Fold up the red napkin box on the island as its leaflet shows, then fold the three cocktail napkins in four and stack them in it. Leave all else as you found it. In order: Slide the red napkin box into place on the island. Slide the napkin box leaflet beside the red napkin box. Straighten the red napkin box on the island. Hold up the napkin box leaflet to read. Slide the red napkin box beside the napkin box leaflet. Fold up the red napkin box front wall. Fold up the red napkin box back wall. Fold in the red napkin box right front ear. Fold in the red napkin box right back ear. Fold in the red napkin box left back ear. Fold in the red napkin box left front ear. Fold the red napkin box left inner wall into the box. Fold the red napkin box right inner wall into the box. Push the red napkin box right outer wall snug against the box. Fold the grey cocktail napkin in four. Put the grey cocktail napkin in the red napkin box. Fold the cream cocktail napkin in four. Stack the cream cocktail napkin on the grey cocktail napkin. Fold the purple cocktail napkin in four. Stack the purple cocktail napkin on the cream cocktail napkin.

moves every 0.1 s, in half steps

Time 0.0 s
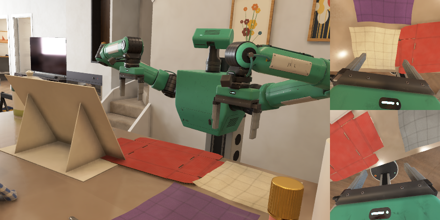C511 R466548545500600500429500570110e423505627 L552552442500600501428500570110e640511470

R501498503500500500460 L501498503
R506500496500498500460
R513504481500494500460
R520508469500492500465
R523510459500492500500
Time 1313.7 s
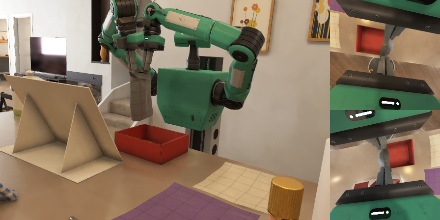C511 R474516508515597521581500442002e437484585 L484516520488598483419500558002e569487497

B498560504
B499553504
B499547503
B499539502
B499531502
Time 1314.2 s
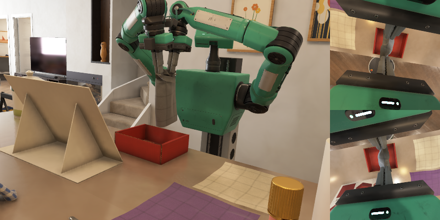C511 R497516493515597521582500443002e460484569 L507516505488598483418500557002e594487482

B500523501
B500514500
hold
hold
hold
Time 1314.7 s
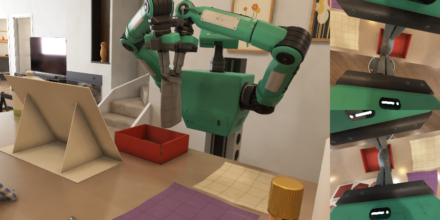C511 R501515490515597521582500443002e465484565 L511516503488598483418500557002e599487478

hold
hold
hold
hold
hold
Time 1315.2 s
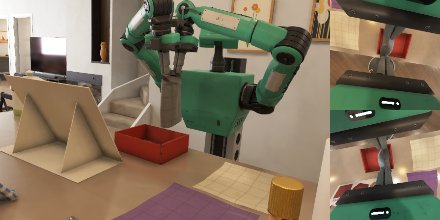C511 R501515490515597521582500443002e466484565 L511516502488598483418500557002e600487478

hold
hold
hold
hold
hold
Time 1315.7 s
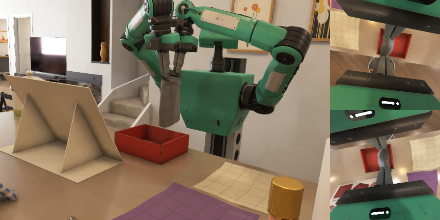C511 R501515490515597521582500443002e465484565 L511516502488598483418500557002e600487478

hold
hold
hold
hold
hold
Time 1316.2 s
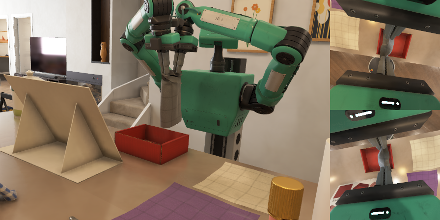C511 R501515490515597521582500443002e465484565 L511516502488598483418500557002e600487478

R500498500 L500500500
R499496496497502501500 L499500496497500501500
R498496493 L498500493495502502500
R499496491497500503500 L497502490495502502500
R497498490497500503500 L497502490497500503500
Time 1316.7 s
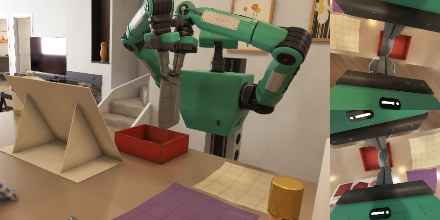C511 R501515488514597519582500442002e467484564 L510517500487597481419500558002e600487478

R498498489497500503500 L496504488496498505500
R496500488495500502500 L496506488494500504500
R498504489495500502500 L498510489495500502500
R498508493495500502500 L499514491495500502500
R500512494497500503500 L501518492495500502500
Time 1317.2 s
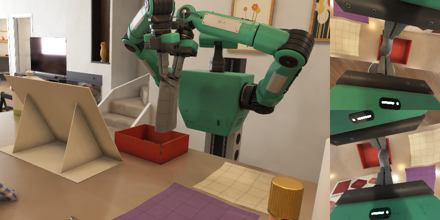C511 R500516484511598516582500442002e468484563 L510520497484596476418500558002e601489476

R501514496497500503500 L502520494497500503500
R503516499 L503520497
R502518501497500501500 L502518501
R502518501 L502518501497500501500
R502518501 L502520501
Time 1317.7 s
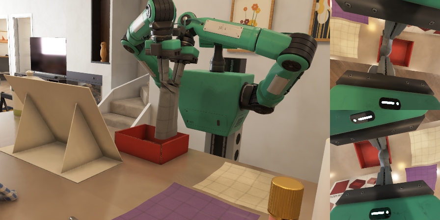C511 R501522483510598514582500442002e467485562 L510525495482595474418500558002e603492475

R502516501 L504518501
R503516503 L501516503
R501516503 L501516503
R501516503 L501516503
R501514503 L501514503
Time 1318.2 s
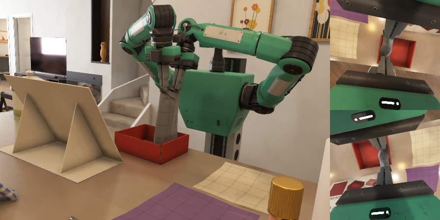C511 R501526483510598514582500442002e465487562 L511530495482595475418500558002e604494473

R501512503 L501512503e501502498
R501512503 L501510503
R501510504 L501508504
R499506504 L499508504
R499502502 L499504502
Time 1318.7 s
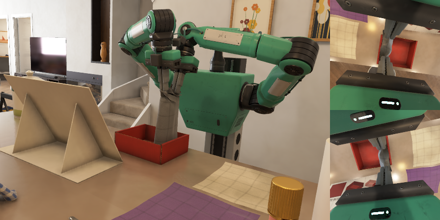C511 R501529483510598514582500442002e464488562 L510533495482595474418500558002e604495473

hold
hold
R501498504
hold
hold
hold
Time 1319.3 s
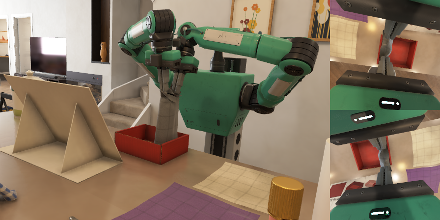C511 R501529483510598514582500442002e464488562 L511533495482595474418500558002e604495473

hold
R503502499 L502502501
R503508497 L505508498501498498500
R506512494 L506512494
R505514493 L505512493
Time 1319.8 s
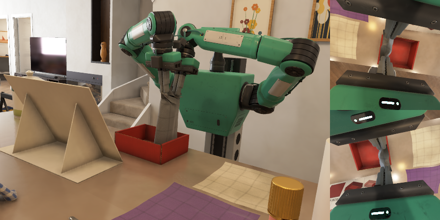C511 R502531482510598514582500442002e465489561 L511535494483595475418500557002e605496472

R501516496 L501516496
R496518501 L497518501
R489518507 L490518505
R483514511 L483514511
R480510514 L479512516
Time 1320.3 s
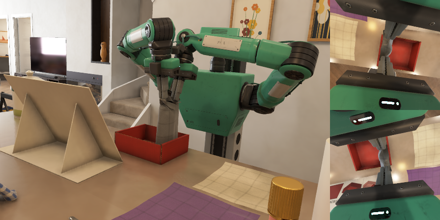C511 R500536481510598514582500442002e463491561 L510539494483595475418501557002e603498471

R477508517 L479508518
R479508518 L479506518
R477506517 L477506517
R476506519 L477508517
R478508520 L479508518
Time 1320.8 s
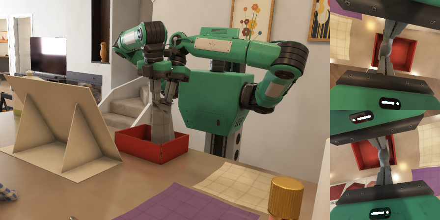C511 R494538485510598514582500442002e457491565 L504542498483595475418501557002e596498472

R479510518 L479508518e476500506
R481510517e488502510 L481510517e478500507
R482512515 L481512517502500501500e478504503
R485512514 L482512515
R485514514 L485512514
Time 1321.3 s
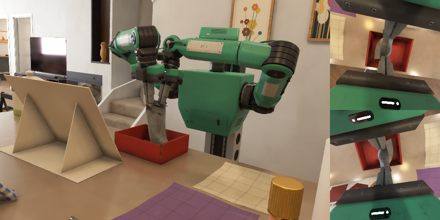C511 R489542489510598514582500442002e452492569 L498545502483595475418500557002e590498474

R485512512 L486514514
R488512510 L487512512
R490510511 L490510511501500498500
R490510509 L490508509
R493508508499498502500 L490508509
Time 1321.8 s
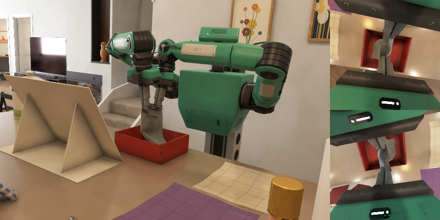C511 R485545491510598514582500442002e448493572 L495549504484596476418501557002e585499475

R495504507
hold
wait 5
L502498501
hold
hold
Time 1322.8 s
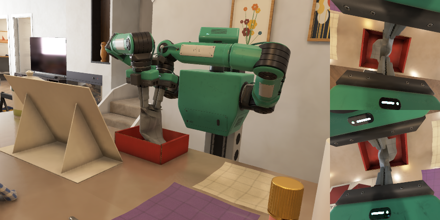C511 R484546492510599514582500443002e448493572 L494549504484596476418501557002e584499475

hold
R499502504501502498500 L498502506502500501500
R494506504 L495508509
R488510509 L490512511
R488512510 L487512512
R487514512 L485512514
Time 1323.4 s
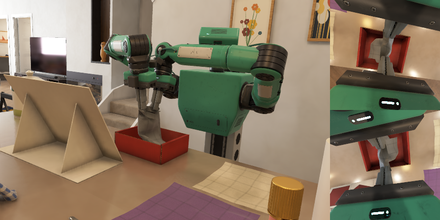C511 R482548493511598514582500442002e446494573 L492552506484596477418500557002e582500475

R486514514503500499500 L485514514
R485516514 L485516514502500501500
R485518514 L484518515
R485520514 L484518515
R484520515 L484518515501500498500
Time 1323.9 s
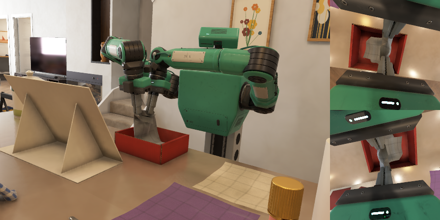C511 R478553496511598516582500442002e442497576 L487556509484596478418499557002e576503476

R485520514 L484520515
R485522512 L485520514503500499500e478508507
R485522512 L485520514
R487520512 L485518512
R489520513 L487518512
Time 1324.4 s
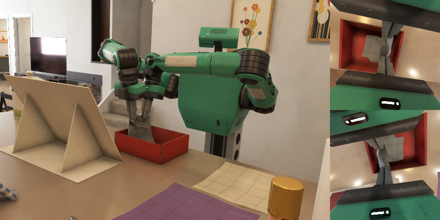C511 R474560500511598515582500442002e438499579 L482562513485597479418500557002e570505478

R487520512 L487518512
R488518510 L489518513
R490514509 L490516509
R493512508 L493512508
R495510507 L493508508
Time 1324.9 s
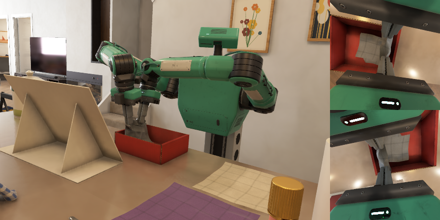C511 R470565502511598515582500442002e435502582 L479567515485597479418500557002e566507480

L496504505
R501500503
R502498501
hold
hold
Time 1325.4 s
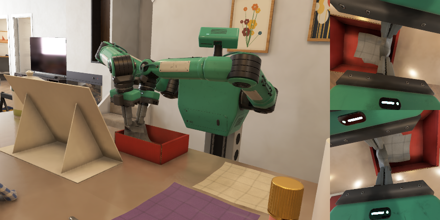C511 R470565502511598515582500442002e434502582 L478568516485597479418500557002e565508480

hold
R504498501
R504498499
R504498499
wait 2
R504490501 L507490498
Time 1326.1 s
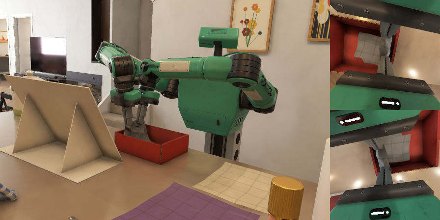C511 R470565502511598516582500442002e435502582 L478568516485597479418500557002e565508480

R506482500499498502500 L510484495500502500500
R510474497 L513478494
R512472496497500501500 L513476494498500499500
R512472496 L512474496
R512472496 L512472496497500501500
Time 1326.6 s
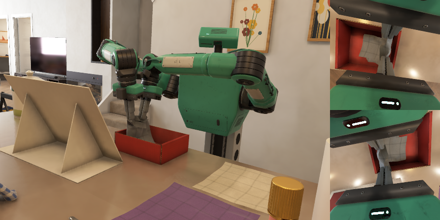C511 R472559501510598514582500442002e436500581 L480562514485596478418500558002e568505479

R513470494499500502500 L513470494
R515466495 L515468493
R515464495497500501500 L515468493e517482500
R513464494 L515466493497500501500
R515464495 L515464493
